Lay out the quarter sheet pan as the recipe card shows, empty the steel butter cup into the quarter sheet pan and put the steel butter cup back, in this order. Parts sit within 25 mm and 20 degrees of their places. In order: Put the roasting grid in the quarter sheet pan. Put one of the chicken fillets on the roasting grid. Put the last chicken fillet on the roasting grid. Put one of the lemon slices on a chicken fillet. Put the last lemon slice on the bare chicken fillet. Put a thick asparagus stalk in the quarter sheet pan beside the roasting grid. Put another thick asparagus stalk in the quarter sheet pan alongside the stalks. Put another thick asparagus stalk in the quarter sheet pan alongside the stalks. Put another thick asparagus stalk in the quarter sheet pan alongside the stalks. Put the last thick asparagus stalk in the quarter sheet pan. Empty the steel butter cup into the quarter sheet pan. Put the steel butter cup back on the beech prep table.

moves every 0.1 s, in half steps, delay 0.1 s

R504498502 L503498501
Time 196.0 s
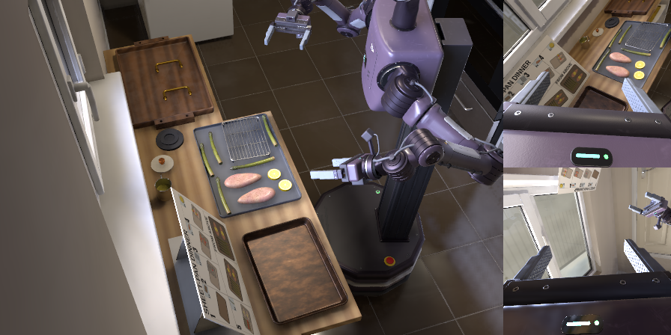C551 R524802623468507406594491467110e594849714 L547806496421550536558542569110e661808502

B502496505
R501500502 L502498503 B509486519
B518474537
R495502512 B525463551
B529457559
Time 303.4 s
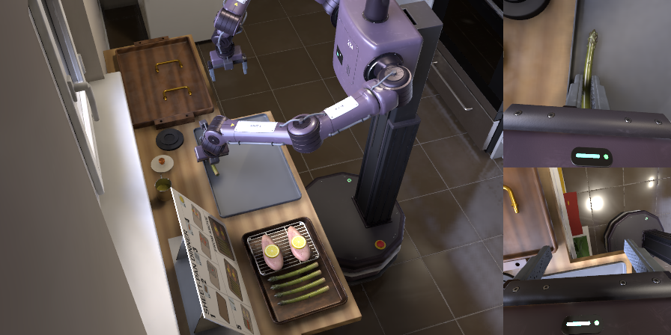C551 R477865656506598517597491522110e511764699 L460898583485588545595500531012e539810533

L508454493500498500500
L515436478501488502500
L526434457500478500500
L539452431500474500500
L547478415500472500500
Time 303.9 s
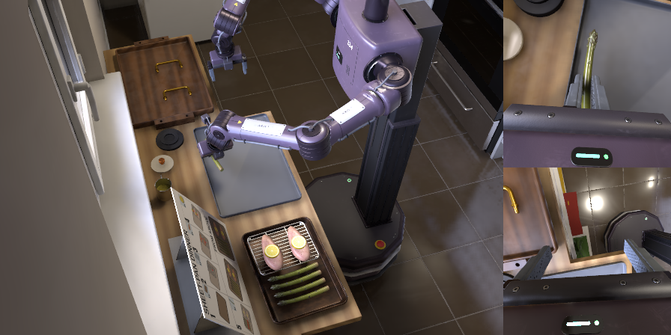C551 R477865656506598517597491522110e511764699 L464884576480588543591500542012e545806522

L553494409502472499500
L553498409502472499500
L553498409500472500500
L553500409500472500500
L553500409500472500500
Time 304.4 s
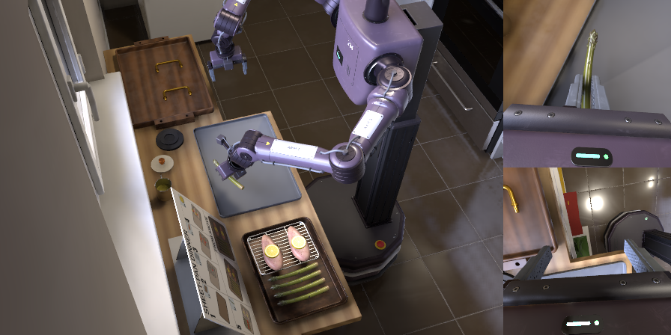C551 R477865656506598517597491522110e511764699 L478883550469588536576500565012e566806502

L552498407500472500500
L552500407500470500500
L551498408500470500500
L553498409500472500500
L553498409500472500500
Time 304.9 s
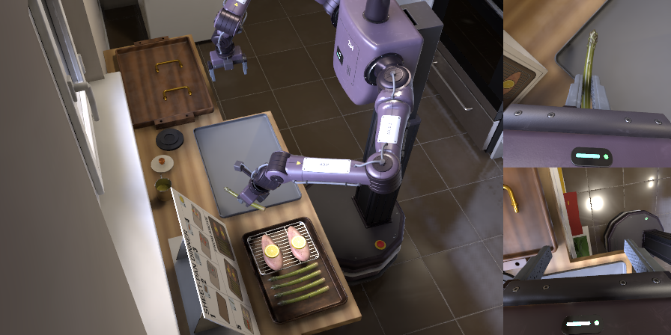C551 R477865656506598517597491522110e511764699 L492883524460588526554500584012e589804492

L553500409500472500500
L553500409500472500500
L553498409500472500500
L553498409500472500500
L553498409500470500500
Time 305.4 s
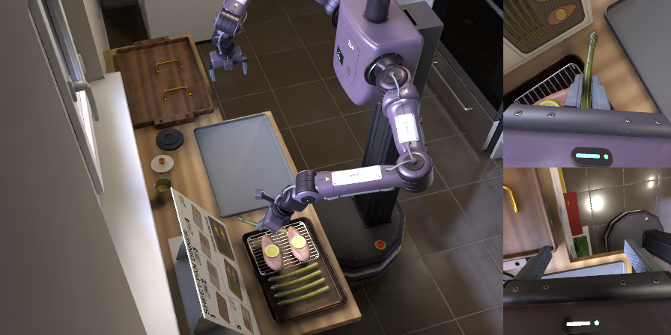C551 R477865656506598517597491522110e511764699 L506883498455588515530500595012e608800489

L555498408499470498500
L552498407498472501500
L553498409498472501500
L553498409500472500500
L555498408500472500500
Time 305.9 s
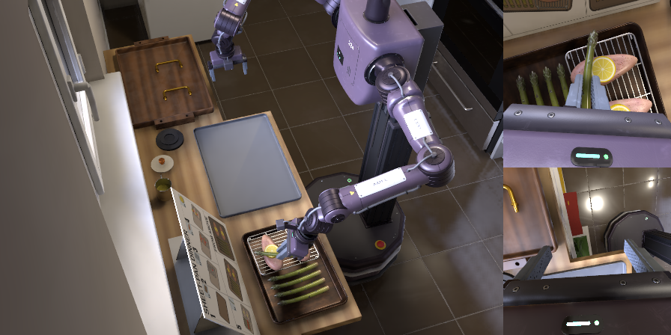C551 R477865656506598517597491522110e511764699 L521883472452588501502500600012e621795491

L555498408500470500500
L554498411497470499500
L553500416497472499500
L548504423500476500500
L537512441500480500500
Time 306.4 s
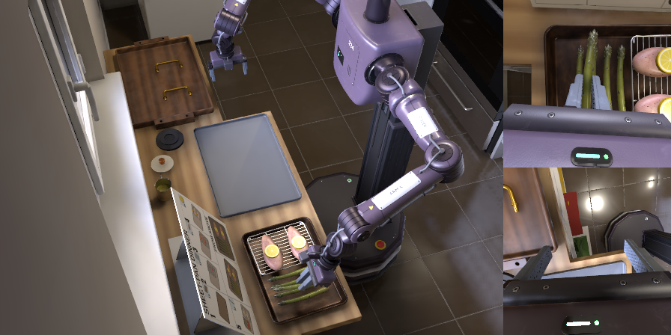C551 R477865656506598517597491522110e511764699 L535884446454588488475500597012e626792492

L525518463500486500500
L511510482
L505502497497498499500
L502498503
L502498503500500500500
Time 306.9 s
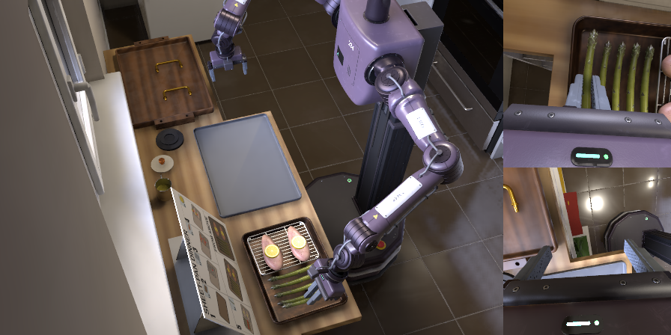C551 R477865656506598517597491522110e511764699 L540887438456588484467500594012e626793492

hold
hold
hold
hold
L500496504
L499496505
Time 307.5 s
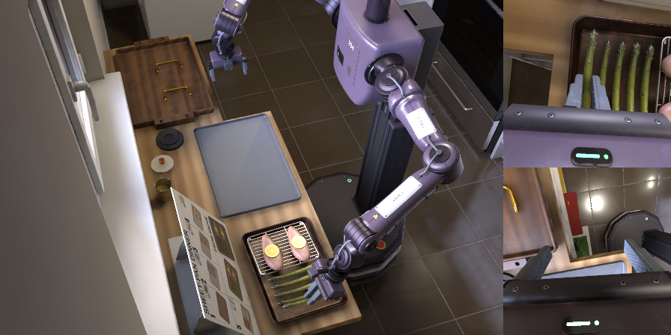C551 R477865656506598517597491522110e511764699 L540887438455588484467500594012e626793492

L499496505
hold
hold
L501512502
L498528501500502500500
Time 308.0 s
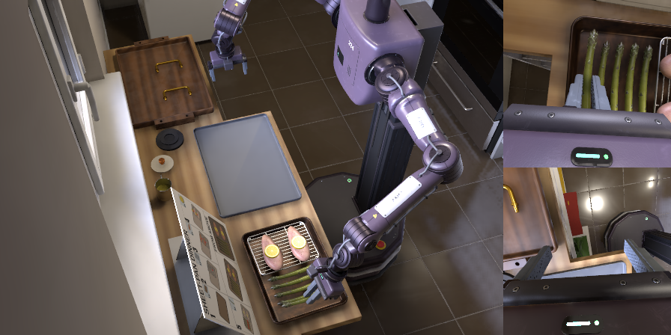C551 R477865656506598517597491522110e511764699 L539887439455588484467500594012e626793492

L499538503
L501536502
L504530502
L504520502498500501510
L502508503498500501505
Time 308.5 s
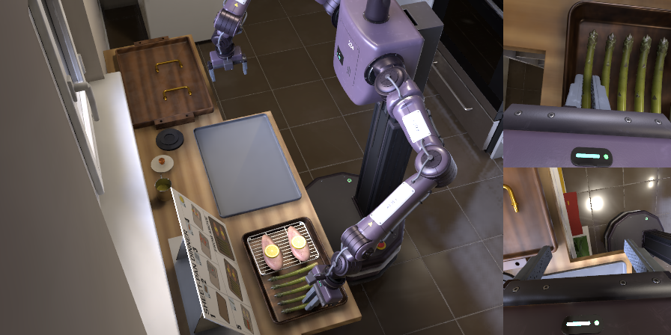C551 R477865656506598517597491522110e511764699 L539896439455588485468500595012e622796491

L501500502500500500500
L501498502
hold
L501498502
hold
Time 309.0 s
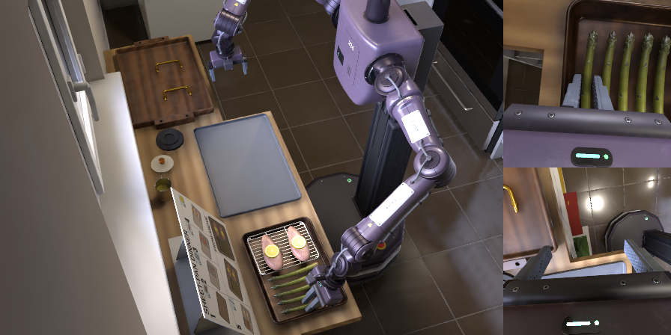C551 R477865656506598517597491522110e511764699 L539898439455588485468500595017e621796491

hold
R503476501 L502474503
R504454495 L503446505499500503540
R512448470 L505424516499504505540
R522458443e498470453 L506412531499508505540
R523494429e489478433 L509424559497510506540
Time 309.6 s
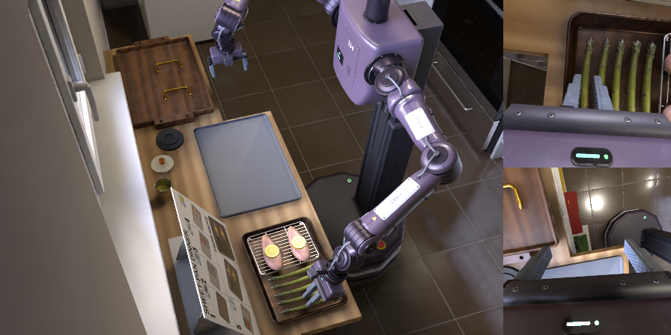C551 R478857652506598517597491522110e512761698 L539888440453587485469500595017e626793492

R523534429e479504431 L513446585498510508540
R517550446 L516470604499510510540
R509546472 L517488613499510510535e549476529
R506526490 L509494615498512508500e540484525
L496494613498512508500e523490516
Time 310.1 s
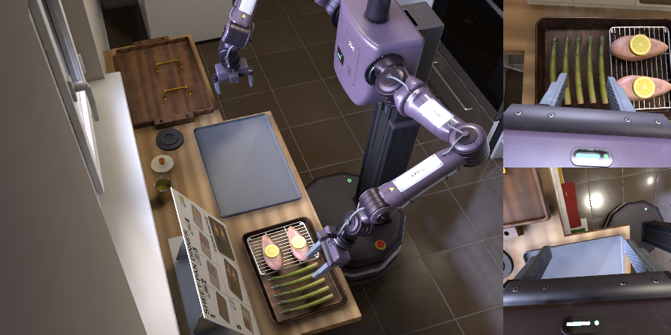C551 R483864636506598518597490522110e508761684 L543875463446583487478500597066e643783500

L473498604501510509500e503502501
R501500502 L444498590501510509500
L421500576501510509500
L406498562499510510500
L399496554499510510500
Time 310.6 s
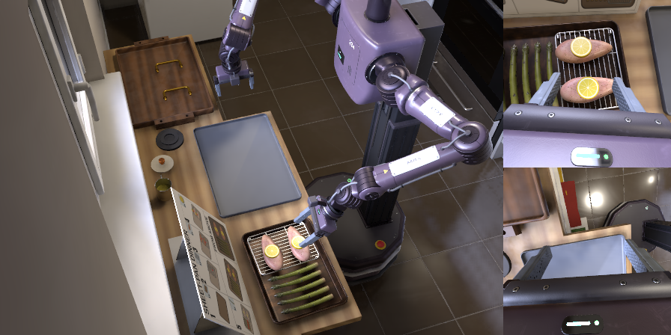C551 R483865636506598517597491522110e508762683 L532875489438578492487500599078e642784499

L401496553499510510500
L401494553499510510500
L402494550499510510500
L402496550499510510500
L401496553501510509500
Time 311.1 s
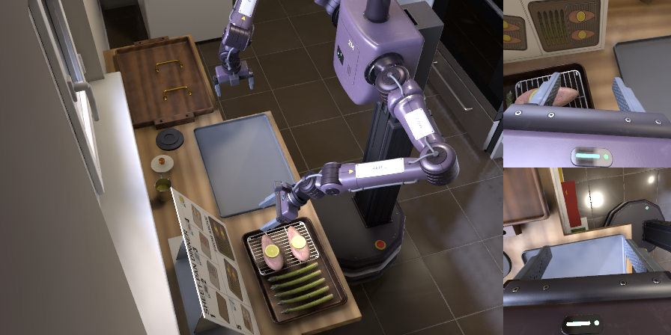C551 R483865636506598517597491522110e508762684 L504874503431572498497500600078e621795491

L400494551501510509500
L403496552499510510500
L403496552499510510500
R504498502 L403496552501510509500e410530516
L403496552501510509500e406524522
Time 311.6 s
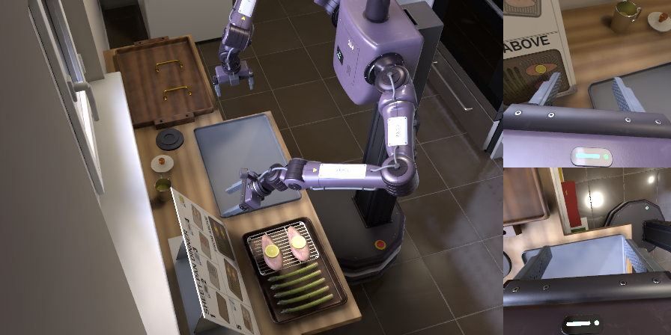C551 R483865636506598517597491522110e508762684 L475874517425566505507500600078e597806491

L403494552501510509500
L403494552501510509500
L402494550502508511500
L406498550502508511500
L413504549501510509500
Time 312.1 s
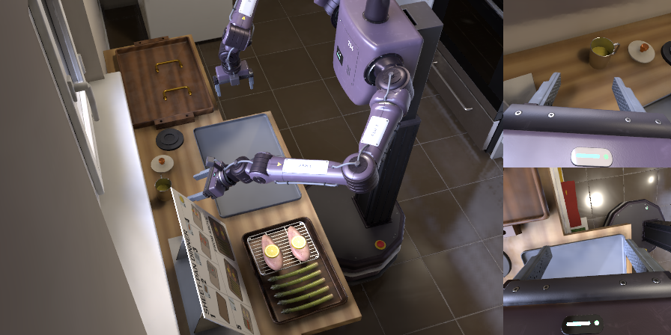C551 R483865636506598517597491522110e508762684 L447874531421559514517500599078e573813499

L433512539500508507500
L454516529501504506500
L479510515
hold
L503498498498500501500
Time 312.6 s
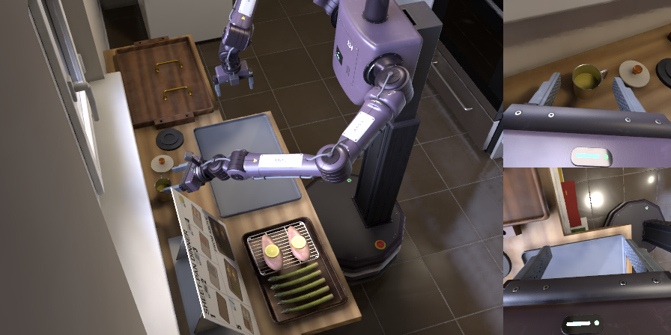C551 R483865636506598517597491522110e508762684 L430877541418555519522499597078e559817510

hold
hold
hold
R500500504
R500500504 L504498500
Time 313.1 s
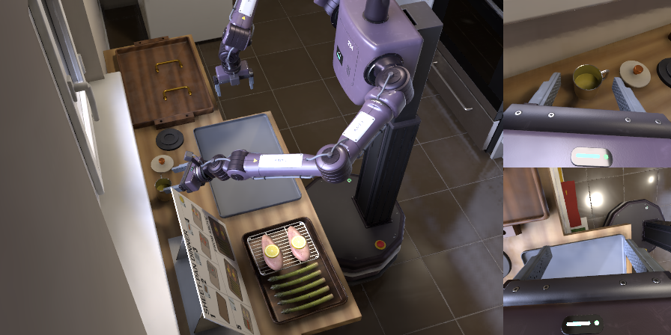C551 R483865636506598517597491522110e508762684 L430877541418554519523500597078e559817510

hold
hold
hold
L493512504
L483526507
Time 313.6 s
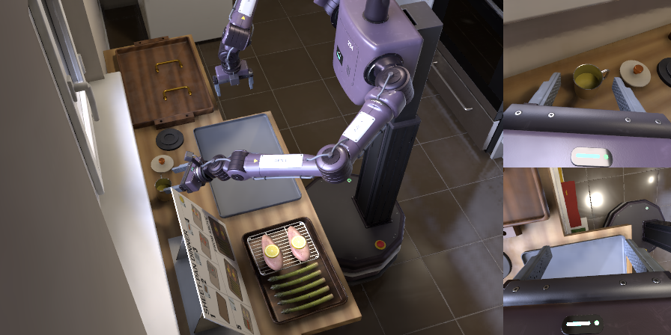C551 R483865636506598517597491522110e508762684 L430877540418554519522500597078e559817510

L475536512
L470540513
L474542511
L479538508500500500500
L485528506
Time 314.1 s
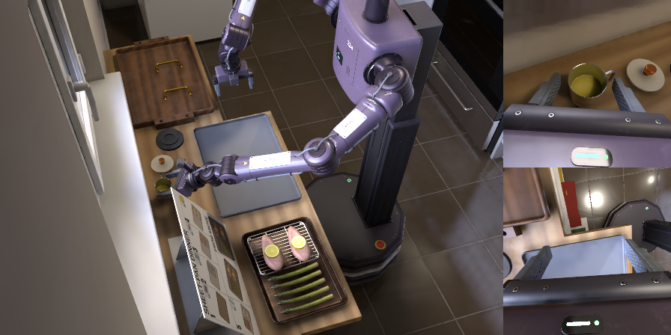C551 R483865636506598517597491522110e508762684 L422888543418555519523500597078e551822521

L491518505
L498508501
L503502501
hold
L505498501500500500466
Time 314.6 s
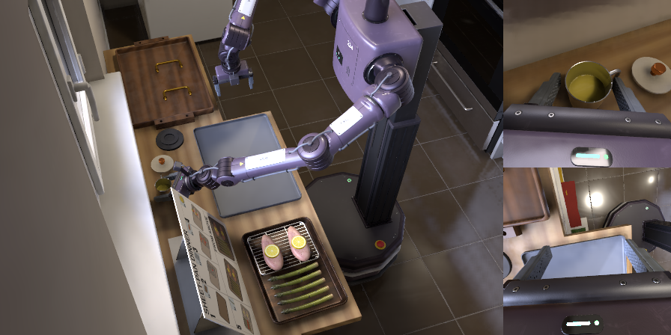C551 R483865636506598517597491522110e508762684 L420892543418555519523500597078e548824527

hold
hold
hold
hold
hold
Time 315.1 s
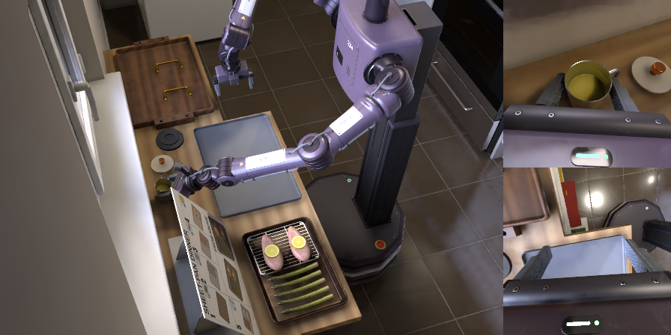C551 R483865636506598517597491522110e508762684 L420892543418555519523500597058e548824527

hold
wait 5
L504496500
hold
L505494501
hold
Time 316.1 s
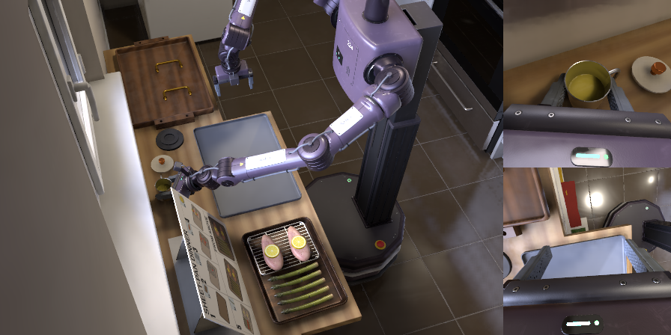C551 R483865636506598517597491522110e508762684 L420892543419555519523500597056e548824527

hold
L503478501
L504458500
L518438494501490502500
L533428485500480500500
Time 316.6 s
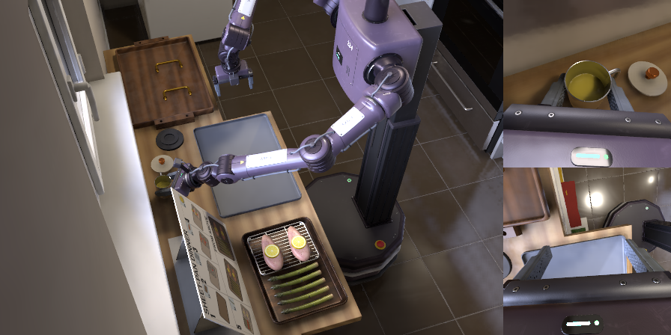C551 R482865636506598517597491522110e508762684 L421887543418555518521500598056e549822524

L561438474500474500500
L585460467500472500500
L598482462500470500500
L600494461501470502500
L600500461501470502500
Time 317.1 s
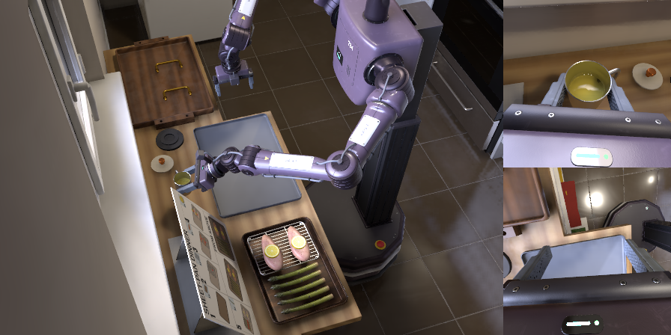C551 R483865636506598517597491522110e508762684 L438875536416555498498500600056e565818506

L599502459500470500500
L597500453500470500500
L596500446500470500500
L592500439500470500500
L587502435500470500500
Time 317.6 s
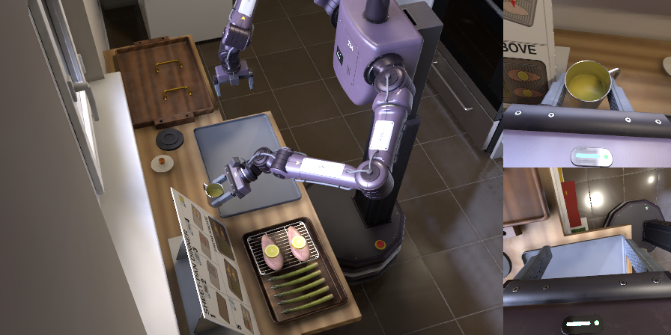C551 R483865636506598517597491522110e508762684 L465875523420554475470500595056e585816495

L588502433499470498500
L587500431499470498500
L586500429500470500500
L586502429503470501500
L586500434509470499500
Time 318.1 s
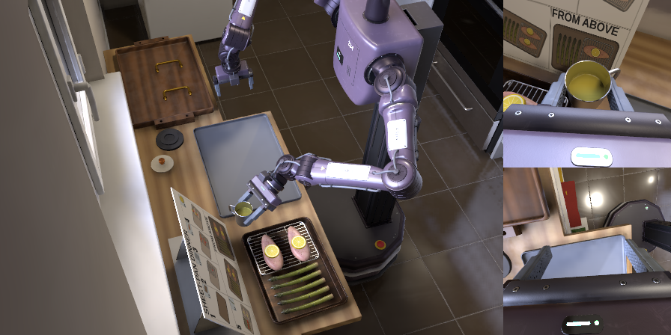C551 R483865636506598517597491522110e508762684 L492875501431555452442499582056e602810491

L586502436517470497500
L586502436521470500500
L584502437521470500500
L581502441521472500500
L574500445520474502500
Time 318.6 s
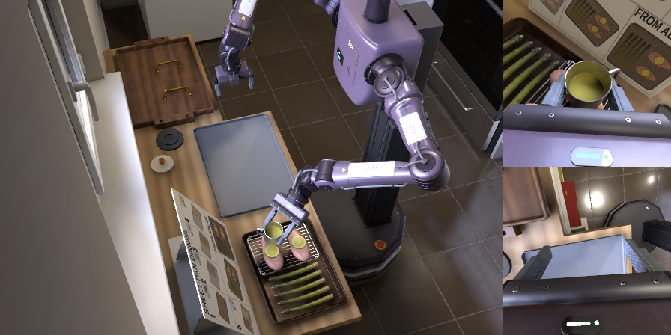C551 R483865636506598517597491522110e508762684 L513876485445563445424489564056e618799490

L562500455515478503500
L545498469510486501500
L523498484505492501500
hold
hold
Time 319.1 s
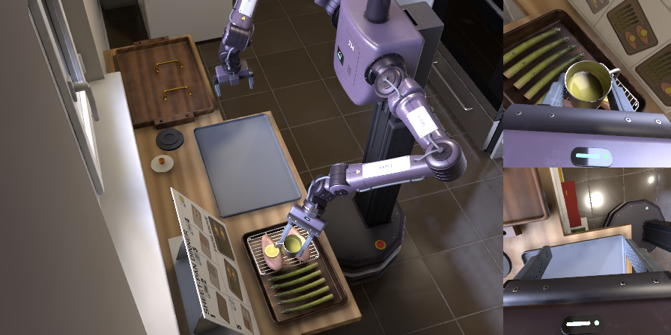C551 R483865636506598517597491522110e508762684 L527877474453569445414480547056e627791492

hold
L502496503
hold
hold
L502496503508500502500
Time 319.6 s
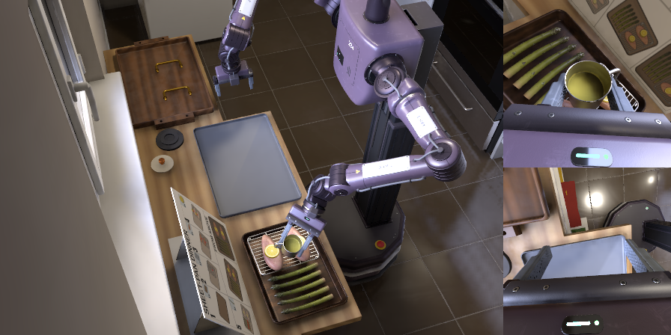C551 R483865636506598517597491522110e508762684 L527877474453569445414480547056e627791492

L500496504520500507500
L500496504530500508500
L502496503533500509500
L502498503536502509500e517492506
L501498502536502509500
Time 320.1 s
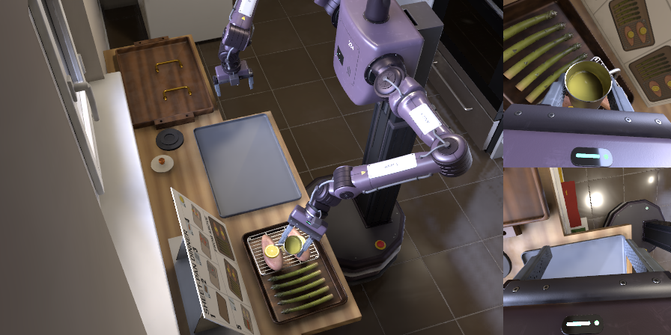C551 R483865636506598517597491522110e508762684 L527877474449577462416464540056e630788493

L501498502534500510500
L504500502533500509500
L503500501530500508500
L503498501527500507500
L503498501527500507500
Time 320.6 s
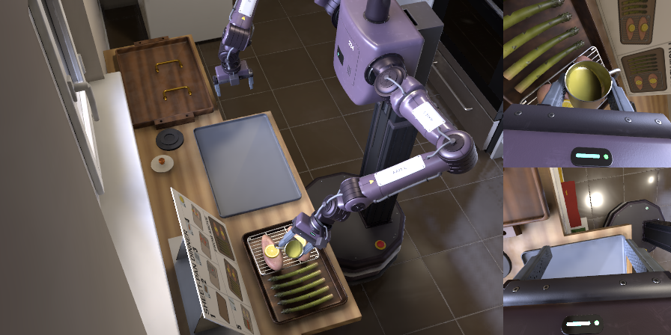C551 R483865636506598517597491522110e508762684 L527877474442580488420446526056e633786495

L503498501526500508500
L503500501526500508500
L503500501526500505500
L502498499526500505500
L502496499526500508500
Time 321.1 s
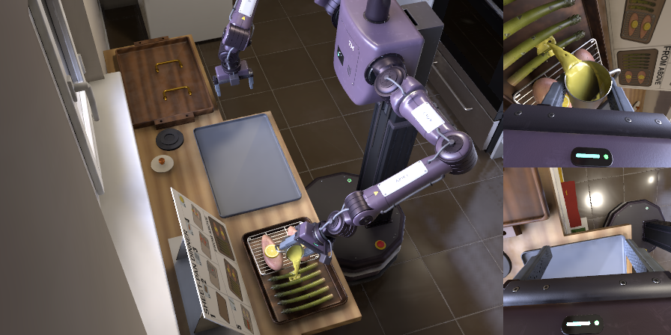C551 R483865636506598517597491522110e508762684 L527878474437577508424436511056e633786494

L503496501526500508500
L503496501525500507500
L503496498525500507500
L503496498526500508500
L503496498526500508500
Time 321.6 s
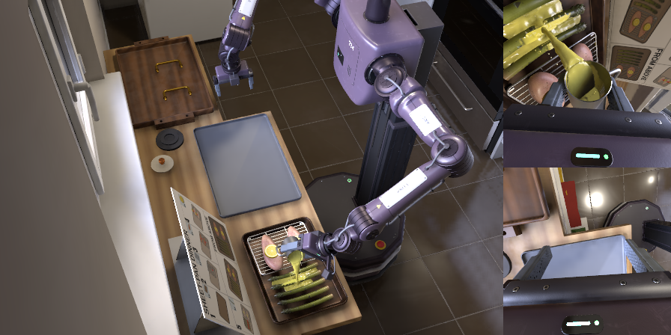C551 R483865636506598517597491522110e508762684 L527877472432568526428431494056e631788493

L502496496525500507500
L502494496525500507500
L503496498525500507500
L503496498525500507500
L501496497523500508500
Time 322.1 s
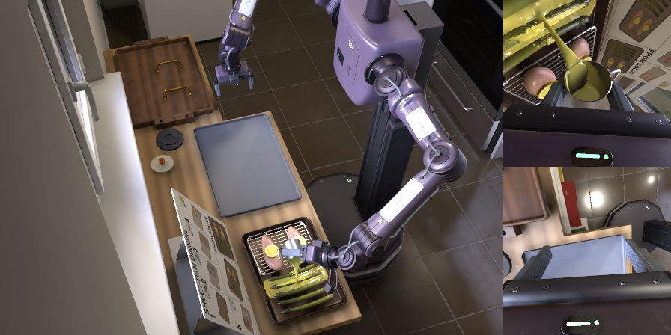C551 R483865636506598517597491522110e508762684 L528877471428555542433430477056e627792492

L502496496520500507500
L503496498519498505500
L502496499516498504500
L502496499515500505500
L501496497516500504500
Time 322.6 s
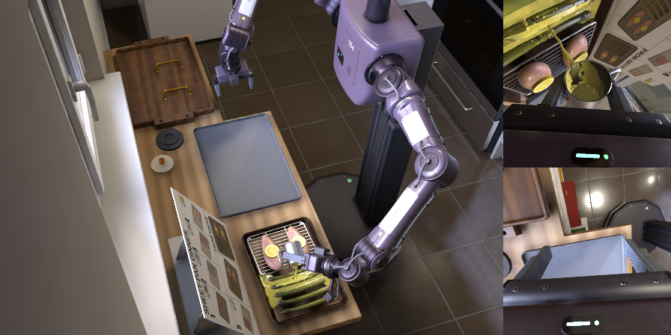C551 R483865636506598517597491522110e508762684 L528876470425543550437432464056e622797491

L502494499516500504500
L500494500515500505500
L503496501512500505500
L505498504508500502500e479532503
hold
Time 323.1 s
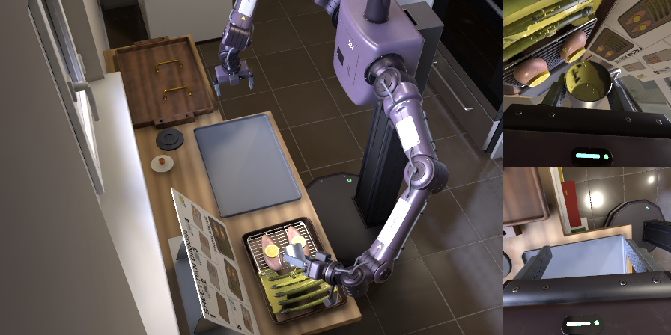C551 R483865636506598517597491522110e508762684 L528876469424533556439435455056e617804491

hold
hold
hold
hold
L499496503
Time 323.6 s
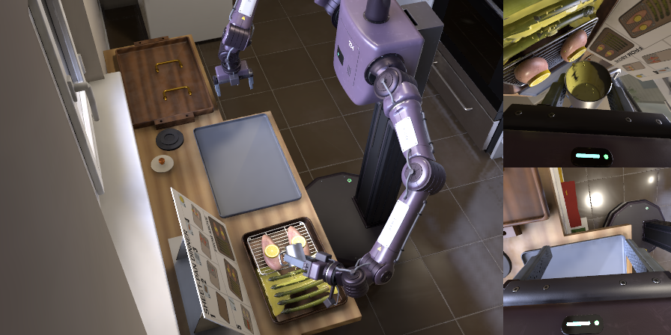C551 R483865636506598517597491522110e508762684 L528876469424533556439436454056e616806491

L499496505
L499496505
hold
hold
hold
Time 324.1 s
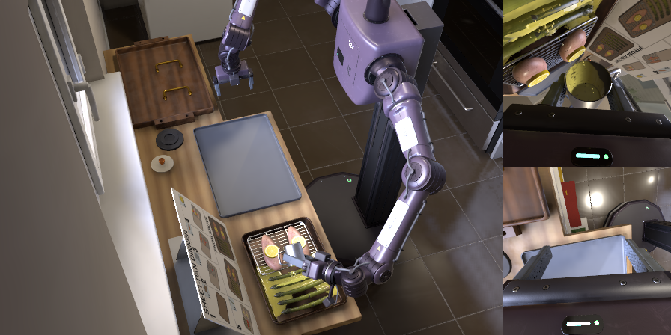C551 R483865636506598517597491522110e508762684 L528876469424533556439436454056e616806491

L499498505490500499500
L499498505479500496500
L500498507473500493500
L504500511469500490500
L504502514464500491500
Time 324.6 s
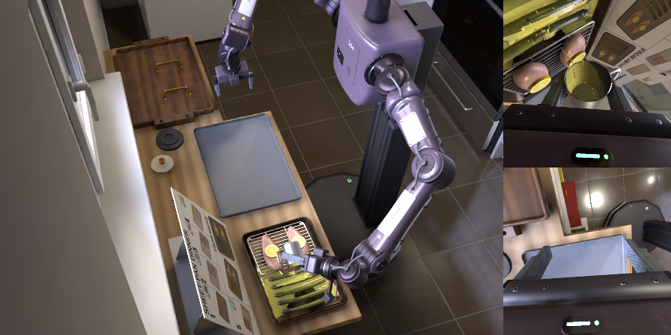C551 R483865636506598517597491522110e508762684 L527876470425543550437431464056e621798491

L503502512463502489500
L502500511463502489500
L502500511463500489500
L499500510464500491500
L501500509464500491500
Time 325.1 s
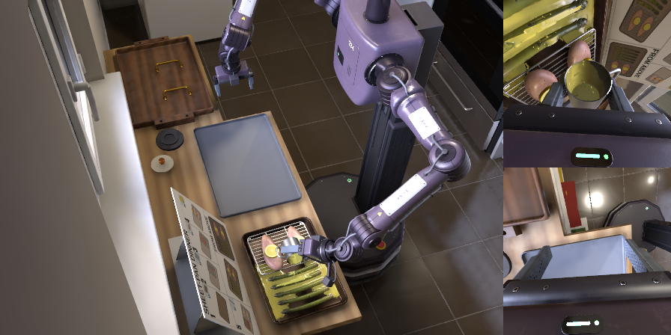C551 R483865636506598517597491522110e508762684 L527877472430565531430430489056e630793493

L501498509464500491500
L500498507464500491500
L500498507464500491500
L500496507464500491500
L500494504464500491500
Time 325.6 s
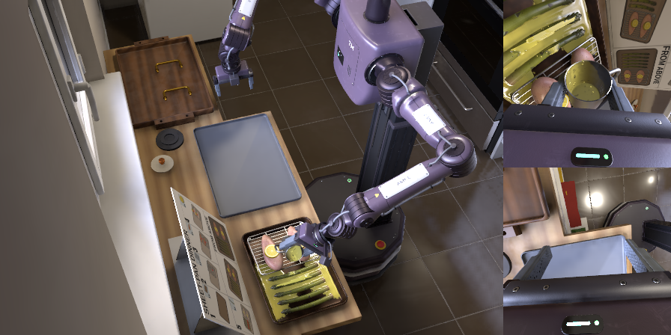C551 R483865636506598517597491522110e508762684 L527878474437578506423437513056e634790495

L499494505464500491500
L493496511464502493500
L484496516465506495500
L476496523465508495500
L468496528464510498500
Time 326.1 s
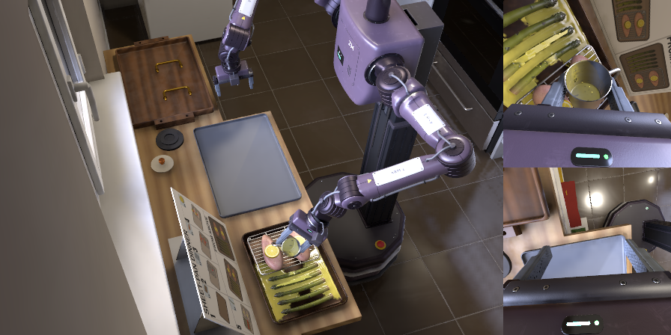C551 R483865636506598517597491522110e508762684 L524877476443580480420451535056e633790494

L461496532465512500500
L458496536466512497500
L455494538466514497500
L455494538467516499500
L456496540467516499500
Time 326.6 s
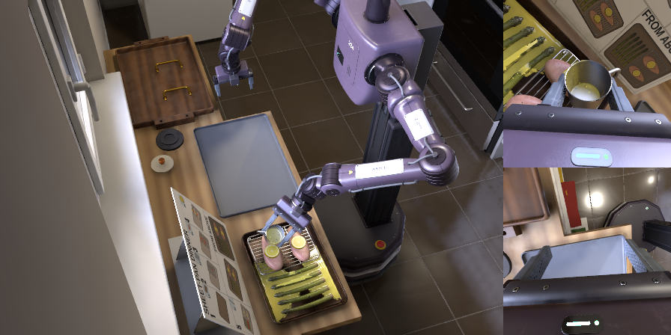C551 R483865636506598517597491522110e508762684 L512877485441571462425469558056e623795491

L456496540467516499500
L454494541467516499500
L451494540466516497500
L449496544470518497500
L443496549476520498500
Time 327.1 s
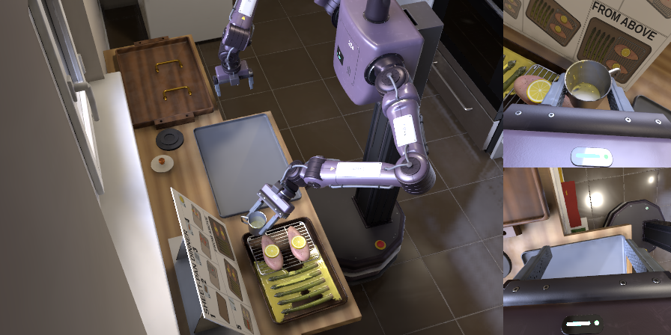C551 R483865636506598517597491522110e508762684 L498876496436559451435492576056e609802490

L431494561485524502500
L421496571494528501500
L416496574498530501500
L413496574500532500500
L412496572501532502500
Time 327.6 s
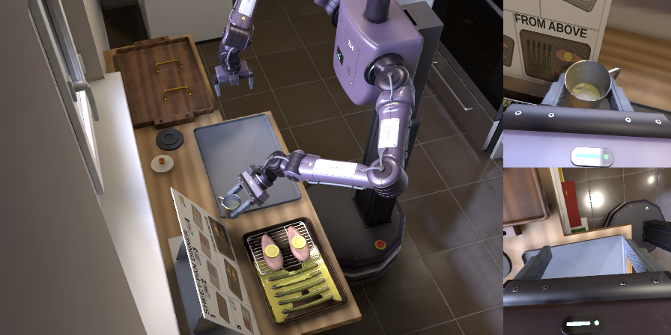C551 R483865636506598517597491522110e508762684 L477876513425555463456501590056e593809492

L410496568501530502500
L409498562500530500500
L406498557500532500500
L405496551500532500500
L404496546502530499500
